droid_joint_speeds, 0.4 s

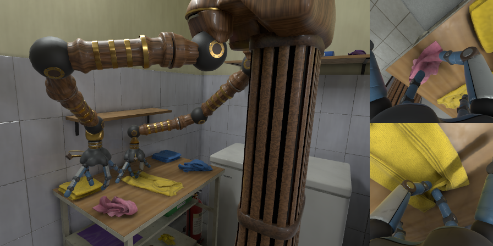R joints 12 47 -76 62 46 -80 42, 709 13 20, 0 0 -100, 99 11 0, 7, tips 0 -12 179, 146 0 157, 0 14 180, -143 0 161. L joints 58 87 -127 106 -105 56 61, 577 355 128, 0 0 -100, 99 12 0, 55, tips 0 37 179, 146 0 157, 0 -37 179, -143 0 161. Torso joints 526. Base. Camera -284 890 592, 57 -81 -17, -82 -58 3

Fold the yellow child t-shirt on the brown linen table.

[0.01, -0.01, 0.00, 0.02, -0.01, -0.01, 0.01, 1.00, 0.000, 0.014, 0.001, 0.000, 0.000, 0.000, 0.000, -0.002, -0.002, 0.000, 0.000, 0.000, 0.00, 0.00, 0.00, 0.00, 0.00, 0.00, 0.00, 0.72, 0.000, 0.000, 0.000, 0.000, 0.000, 0.000, 0.000, 0.000, 0.000, 0.000, 0.000, 0.000, 0.000, 0.000, 0.000, 0.000]
